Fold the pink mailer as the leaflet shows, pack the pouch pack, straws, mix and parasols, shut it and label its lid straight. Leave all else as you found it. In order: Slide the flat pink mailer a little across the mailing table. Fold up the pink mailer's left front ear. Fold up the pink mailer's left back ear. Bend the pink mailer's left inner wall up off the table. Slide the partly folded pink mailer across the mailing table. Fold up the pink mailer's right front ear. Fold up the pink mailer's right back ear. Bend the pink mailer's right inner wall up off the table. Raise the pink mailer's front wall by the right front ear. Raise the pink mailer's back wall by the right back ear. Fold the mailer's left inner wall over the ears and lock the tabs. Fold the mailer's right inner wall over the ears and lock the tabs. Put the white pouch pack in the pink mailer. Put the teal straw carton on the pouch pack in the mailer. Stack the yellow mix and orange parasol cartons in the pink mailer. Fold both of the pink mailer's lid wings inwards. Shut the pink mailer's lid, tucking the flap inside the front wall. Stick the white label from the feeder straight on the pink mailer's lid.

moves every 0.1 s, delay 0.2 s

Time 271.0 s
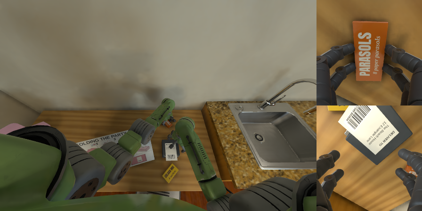C554 R530678298501600501428500569094t519445647i518555647m482555646r482445647e557614224 L518711361500600500424500435045t519531646i518470646m482470646r482531646e482619299

R481507447
R484508447 L500498499
R486509447 L500493499
R489509450 L499487499
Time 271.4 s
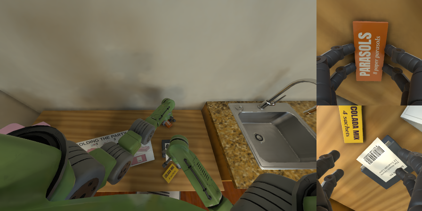C554 R521680277500600501428499569094t519445647i518555647m482555646r482445647e570621214 L518711361500600500424500435044t519531646i518470646m482470646r482531646e482619299

R493506468 L499479499
R497502487 L500470500
L499461500
L498457499
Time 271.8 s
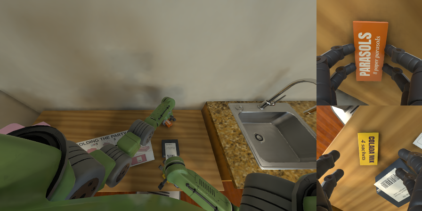C554 R518683260500600501428499569094t519445647i518555647m482555646r482445647e581623216 L518704361500600500424500435044t519531646i518470646m482470646r482531646e480618296

L499458499
L500465499
L500479500
hold
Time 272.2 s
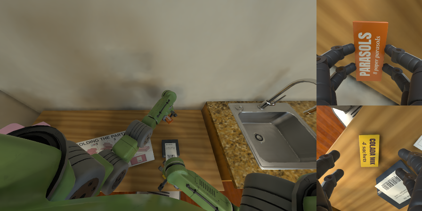C554 R518683260500600500428500569094t519445647i518555647m482555646r482445647e581623215 L518686361501600500424501435044t519531646i518470646m482470646r482531646e479613294

hold
L499500499
R499502499t500504500i500498500m500497500r500502500 L495497498500498500500
R499517500t500510500i500493500m500491500r500507500 L477486497500491500500
